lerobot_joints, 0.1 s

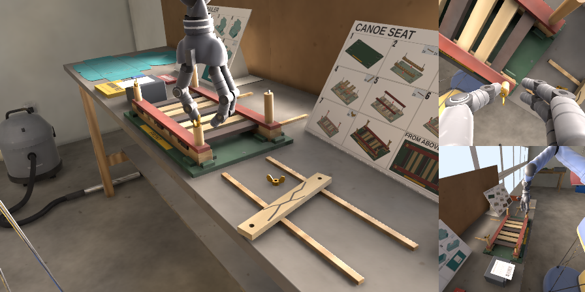R joints 128 44 -125 127 -69 16 -134, 607 -246 942, -1 0 -100, 53 -85 -1, 38, tips 0 -32 177, 15 29 178, -15 28 178. Torso joints 592. Base. Camera 256 -958 1244, 42 80 -43, 86 -50 -8
{"j1.pos": 127.7, "j2.pos": 44.5, "j3.pos": -125.4, "j4.pos": 127.4, "j5.pos": -68.7, "j6.pos": 16.4, "j7.pos": -134.4, "grip.pos": 25, "thumb_x.pos": 0.0, "thumb_y.pos": -32.0, "thumb_z.pos": 177.3, "index_x.pos": 15.2, "index_y.pos": 28.6, "index_z.pos": 178.3, "middle_x.pos": -15.2, "middle_y.pos": 27.8, "middle_z.pos": 177.6, "t1.pos": 592.4, "forward.pos": 0.0, "left.pos": 0.0, "turn_left.pos": 0.0}

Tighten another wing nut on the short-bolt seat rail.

{"j1.pos": 127.6, "j2.pos": 44.5, "j3.pos": -125.3, "j4.pos": 127.5, "j5.pos": -68.7, "j6.pos": 16.3, "j7.pos": -135.1, "grip.pos": 22, "thumb_x.pos": 0.0, "thumb_y.pos": -28.0, "thumb_z.pos": 176.3, "index_x.pos": 15.2, "index_y.pos": 28.4, "index_z.pos": 178.4, "middle_x.pos": -15.2, "middle_y.pos": 28.0, "middle_z.pos": 177.3, "t1.pos": 592.4, "forward.pos": 0.0, "left.pos": 0.0, "turn_left.pos": 0.0}
